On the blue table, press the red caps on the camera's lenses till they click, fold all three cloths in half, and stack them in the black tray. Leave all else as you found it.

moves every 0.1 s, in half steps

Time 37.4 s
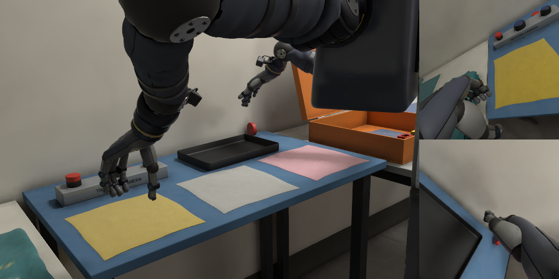C516 R541576617499600501431498573000t553587586i518599626m503592625r484604619l463601600e627557569 L465578437500600500585500447057t515490624i521417626m504417625r487417622l472415609e496496351

Rt469458495i499453500m503453451r506436452l514437464
Rm502487469r503478458l513471458
Ri500495499l506495480
Rt495497498i500498500m500499497r500500493l501499494
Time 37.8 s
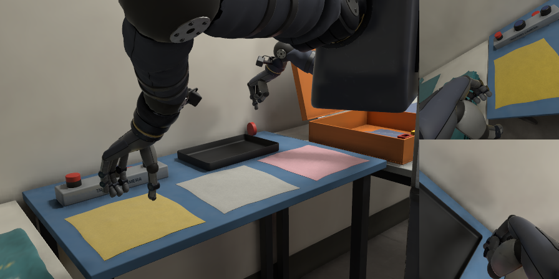C516 R541576617499600501431498573000t523546582i517552626m506544576r490540569l478539563e627557569 L465578437500600500585500447057t515490624i521417626m504417625r487417622l472415609e496496351

R499502503501500502500t498498499i500496499l500500497
R499508513505502504500
R497516525511506507500t499498499
R496522538517510513500
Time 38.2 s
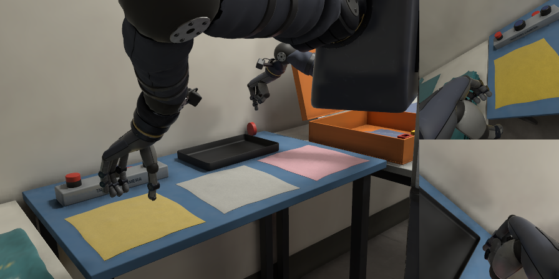C516 R540578620496600505433493574000t522545580i517549625m506543575r490540566l478539560e627558568 L465578437500600500585500447057t515490624i521417626m504417625r487417622l472415609e496496351

R495528548521512515500i500499500
R495534555523514518500
R492536559526514519500
R491538560526514519500
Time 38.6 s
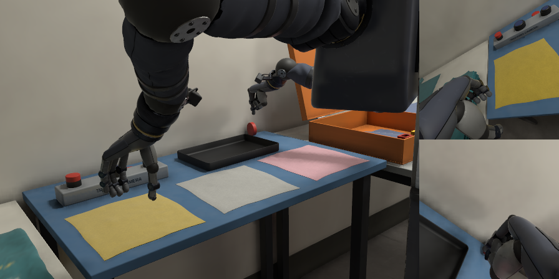C516 R538585633484596523443472577000t521544580i517547624m506543575r490540566l478539560e626564561 L465578437500600500585500447057t515490624i521417626m504417625r487417622l472415609e496496351

R491536557525514517500
R493534549520510513500
R494532539514506510500
R491530531510504508500
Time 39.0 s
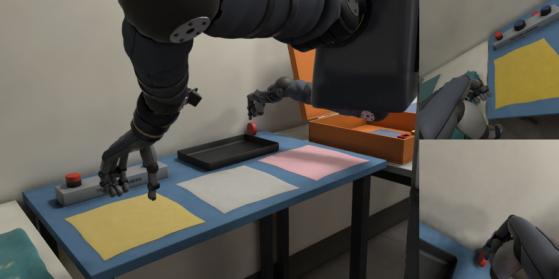C516 R536592645476590537452456576000t521544580i517547624m506543575r490540566l478539560e620569556 L465578437500600500585500447057t515490624i521417626m504417625r487417622l472415609e496496351

R492532529507504503500
R493534526503502501500
R494532525
R498524520
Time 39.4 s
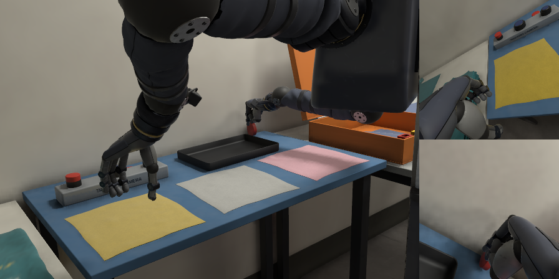C516 R534600651476588540454453575000t521544580i517547624m506543575r490540566l478539560e615570557 L465578437500600500585500447057t515490624i521417626m504417625r487417622l472415609e496496351

R505514516
R511506514
R515502512
R518500510
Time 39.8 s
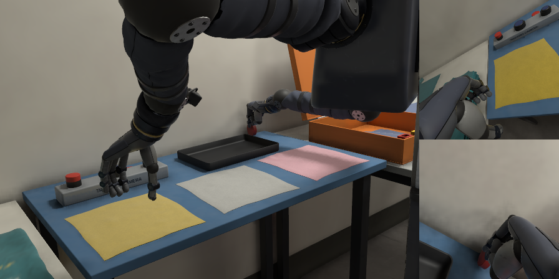C516 R536602654476588540454453575000t521544580i517547624m506543575r490540566l478539560e615569559 L465578437500600500585500447057t515490624i521417626m504417625r487417622l472415609e496496351

R519500512
R519500512
R520498509
R524494504
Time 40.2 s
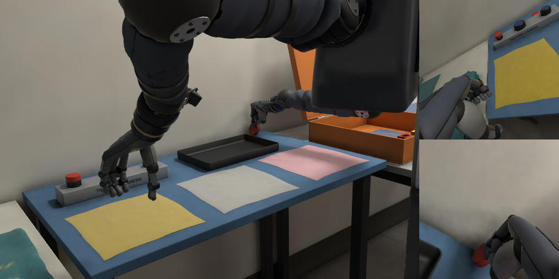C516 R541602656476588540454453576000t521544580i517547624m506543575r490540566l478539560e618567560 L465578437500600500585500447057t515490624i521417626m504417625r487417622l472415609e496496351

R529488498
R537484496
R540482492
R535482492
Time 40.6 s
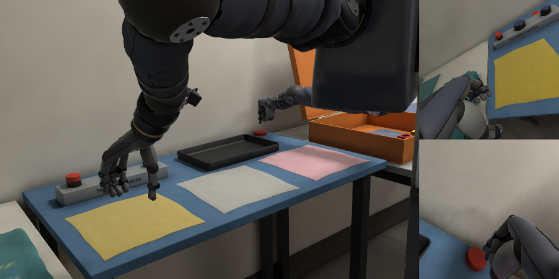C516 R548598655476588540454453575000t521544580i517547624m506543575r490540566l478539560e626565560 L465578437500600500585500447057t515490624i521417626m504417625r487417622l472415609e496496351

R526488493
R513494499
hold
R500500500
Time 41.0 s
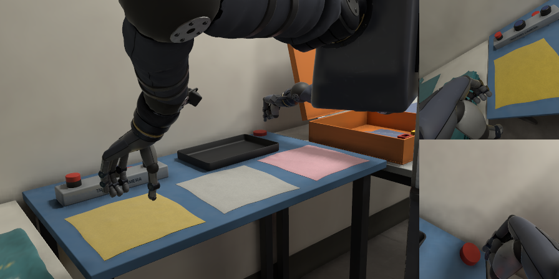C516 R552597655476588540454453575000t521544580i517547624m506543575r490540566l478539560e630564559 L465578437500600500585500447057t515490624i521417626m504417625r487417622l472415609e496496351

hold
R498504501
R491514508
R483522518
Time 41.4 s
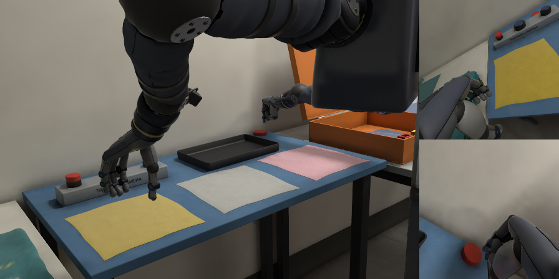C516 R550599656476588540454453575000t521544580i517547624m506543575r490540566l478539560e629564560 L465578437500600500585500447057t515490624i521417626m504417625r487417622l472415609e496496351

R481528522
R481530519
R488526510
R493522504
